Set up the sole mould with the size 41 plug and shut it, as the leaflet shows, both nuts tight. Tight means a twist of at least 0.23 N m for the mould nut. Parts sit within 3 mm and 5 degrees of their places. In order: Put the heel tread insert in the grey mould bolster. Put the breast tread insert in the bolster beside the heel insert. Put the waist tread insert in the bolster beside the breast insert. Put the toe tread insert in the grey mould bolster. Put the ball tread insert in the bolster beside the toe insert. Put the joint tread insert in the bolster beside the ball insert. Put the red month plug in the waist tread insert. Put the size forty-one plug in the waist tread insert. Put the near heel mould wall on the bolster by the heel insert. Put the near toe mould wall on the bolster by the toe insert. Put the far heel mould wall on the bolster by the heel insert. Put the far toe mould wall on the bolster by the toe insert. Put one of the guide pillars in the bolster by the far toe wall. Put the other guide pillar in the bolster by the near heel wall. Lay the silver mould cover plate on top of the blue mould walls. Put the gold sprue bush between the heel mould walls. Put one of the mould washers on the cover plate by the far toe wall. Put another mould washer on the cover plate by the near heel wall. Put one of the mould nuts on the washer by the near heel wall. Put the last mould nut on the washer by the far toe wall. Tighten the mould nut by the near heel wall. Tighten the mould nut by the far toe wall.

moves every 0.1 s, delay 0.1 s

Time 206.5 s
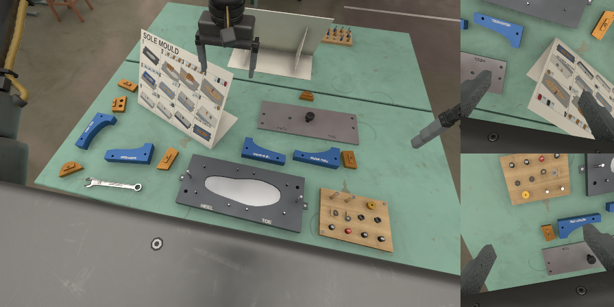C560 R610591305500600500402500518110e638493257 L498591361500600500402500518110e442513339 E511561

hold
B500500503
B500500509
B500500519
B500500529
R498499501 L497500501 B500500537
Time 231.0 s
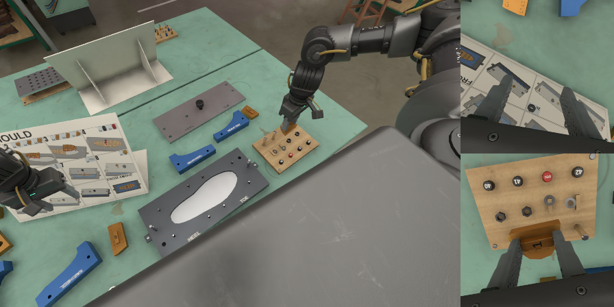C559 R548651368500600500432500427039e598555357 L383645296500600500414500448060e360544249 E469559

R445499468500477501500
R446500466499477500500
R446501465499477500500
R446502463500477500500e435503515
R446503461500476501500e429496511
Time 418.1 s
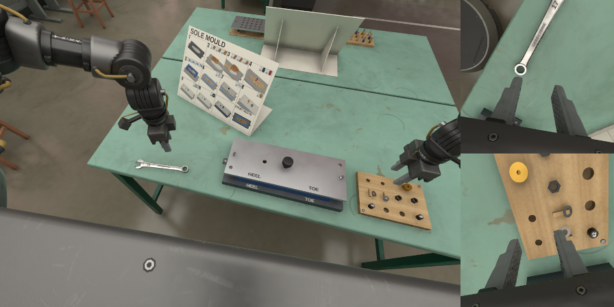C558 R642658326499600500476500403042e650553276 L448645347500600500485500599038e397546334 E509559

R542514494
R528509496500500499500
R513505498
hold
hold
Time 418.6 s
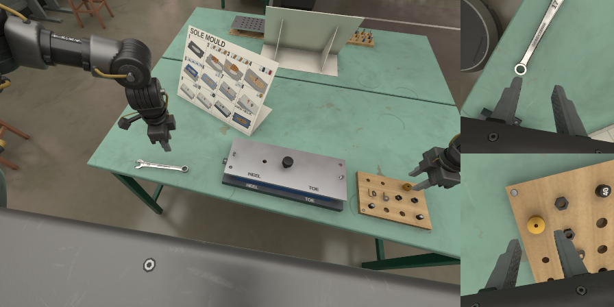C558 R655662324500600500477500403042e650555275 L448644347500600500485500599038e397546334 E509559

hold
hold
R503505499
R505510499
R505518498
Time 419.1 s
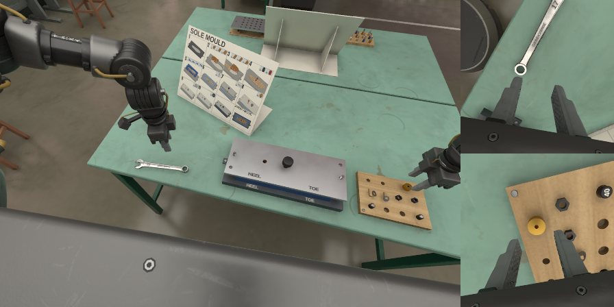C558 R656664324500600500476500403042e650556275 L449644347500600500485500599038e397546334 E509559

R504522499
R502520499
R501513500
R500506500
hold
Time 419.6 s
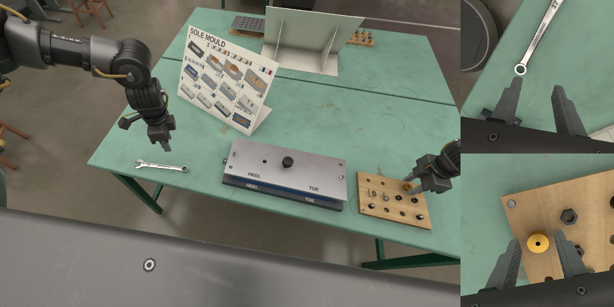C558 R657672323500600500476500403042e648562277 L448644347500600500485500599038e397546334 E509559

hold
R500500500500500500460
R500500500500500500460
R500500500500500500460
R500500500500500500470
hold
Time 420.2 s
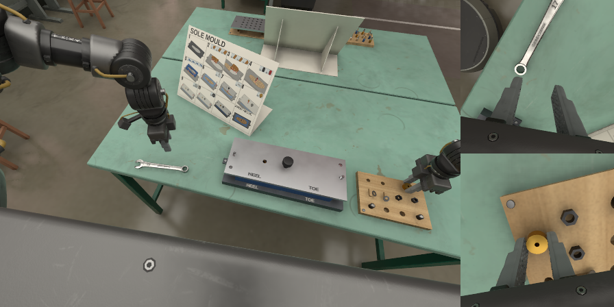C558 R657672324500600500476500403025e648562277 L448644347500600500485500599038e397546334 E509559

hold
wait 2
R500492499
R499483500
R496475501
R489473502
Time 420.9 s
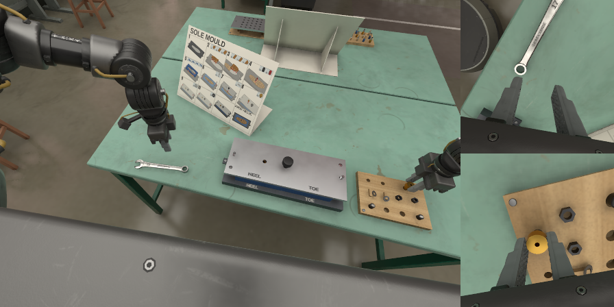C558 R656667324500600500477500403025e649558275 L448644347500600500485500599038e397546334 E509559

R473475504
R458480507
R447485509e495491511
R445487509e491490518
R443488509
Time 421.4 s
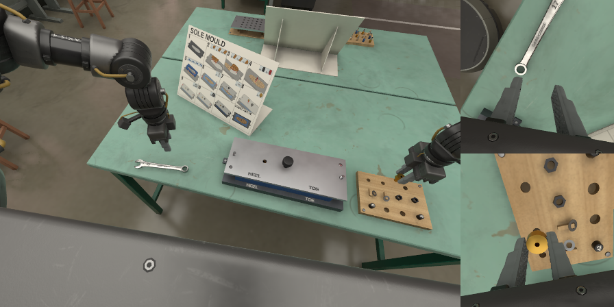C558 R639657326500600500477500403025e650553276 L448644347500600500485500599038e397545334 E509559

R443487509
R444489508
R445488509
R444489510
R444489510e475495531
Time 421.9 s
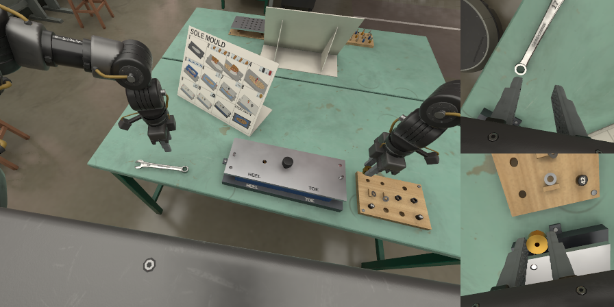C558 R608652331500600500476500403025e640552290 L448645347500600500485500599038e397546334 E509559

R443490509e472495533
R444490509e470496533
R443491509e467498532
R443491510500500500500
R443492509
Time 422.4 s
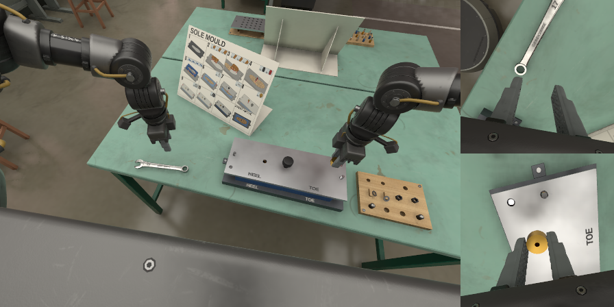C558 R579646335500600500476500403025e624549305 L448644347500600500485500599038e397546334 E509559

R443492509
R443494509
R443496509e453500525
R444500509e451502523
R444505510e449506520
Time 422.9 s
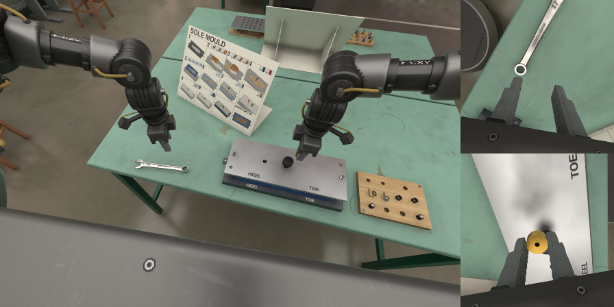C558 R554644339500600500476500403025e606550316 L449644347500600500485500599038e397546334 E509559

R447515509e450514516
R453521508e455518511
R466520505e465517507
R479514503e479512503
R491508501e491507501
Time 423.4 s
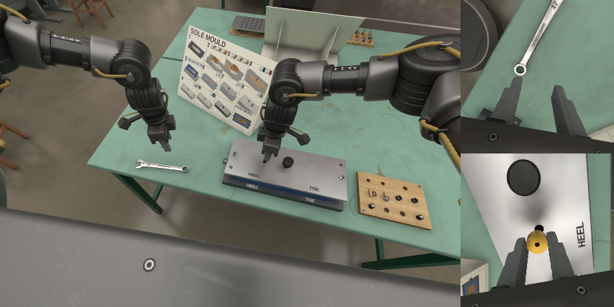C558 R531653343500600500476500403025e581557323 L449645347500600500485500599038e398546333 E509559

Re495502501
hold
hold
hold
R503505499
